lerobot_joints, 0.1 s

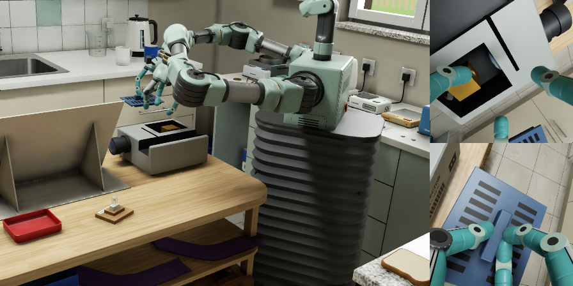R joints 106 2 -103 65 120 -60 116, 644 133 175, 34 46 -82, 80 -60 0, 7, tips 0 -17 145, 6 6 144, -5 6 142. L joints 98 50 -75 109 -143 134 68, 505 279 189, 23 9 -97, 48 85 19, 71, tips 0 44 147, 38 -22 147, -38 -22 147. Torso joints 320. Base. Camera -273 1824 703, 32 -88 -35, -93 -36 6
{"right_j1.pos": 106.0, "right_j2.pos": 2.5, "right_j3.pos": -102.6, "right_j4.pos": 65.0, "right_j5.pos": 120.3, "right_j6.pos": -60.3, "right_j7.pos": 115.6, "right_grip.pos": 5, "right_thumb_x.pos": 0.0, "right_thumb_y.pos": -17.2, "right_thumb_z.pos": 145.3, "right_index_x.pos": 6.2, "right_index_y.pos": 6.2, "right_index_z.pos": 143.6, "right_middle_x.pos": -5.1, "right_middle_y.pos": 6.4, "right_middle_z.pos": 142.4, "left_j1.pos": 97.9, "left_j2.pos": 49.5, "left_j3.pos": -74.8, "left_j4.pos": 109.3, "left_j5.pos": -142.6, "left_j6.pos": 134.0, "left_j7.pos": 68.1, "left_grip.pos": 50, "left_thumb_x.pos": 0.0, "left_thumb_y.pos": 43.8, "left_thumb_z.pos": 147.0, "left_index_x.pos": 37.8, "left_index_y.pos": -22.0, "left_index_z.pos": 146.5, "left_middle_x.pos": -37.7, "left_middle_y.pos": -22.0, "left_middle_z.pos": 146.5, "t1.pos": 320.4, "forward.pos": 0.0, "left.pos": 0.0, "turn_left.pos": 0.0}

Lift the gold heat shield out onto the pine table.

{"right_j1.pos": 104.7, "right_j2.pos": 2.4, "right_j3.pos": -102.0, "right_j4.pos": 61.5, "right_j5.pos": 120.9, "right_j6.pos": -61.2, "right_j7.pos": 113.2, "right_grip.pos": 15, "right_thumb_x.pos": 0.0, "right_thumb_y.pos": 12.8, "right_thumb_z.pos": 125.3, "right_index_x.pos": -13.9, "right_index_y.pos": -18.7, "right_index_z.pos": 121.6, "right_middle_x.pos": 12.8, "right_middle_y.pos": -14.5, "right_middle_z.pos": 124.3, "left_j1.pos": 93.5, "left_j2.pos": 43.8, "left_j3.pos": -74.0, "left_j4.pos": 104.4, "left_j5.pos": -137.7, "left_j6.pos": 135.4, "left_j7.pos": 69.9, "left_grip.pos": 51, "left_thumb_x.pos": 0.0, "left_thumb_y.pos": 44.0, "left_thumb_z.pos": 147.0, "left_index_x.pos": 38.0, "left_index_y.pos": -22.3, "left_index_z.pos": 146.7, "left_middle_x.pos": -38.0, "left_middle_y.pos": -22.3, "left_middle_z.pos": 146.7, "t1.pos": 320.4, "forward.pos": 0.0, "left.pos": 0.1, "turn_left.pos": 0.0}
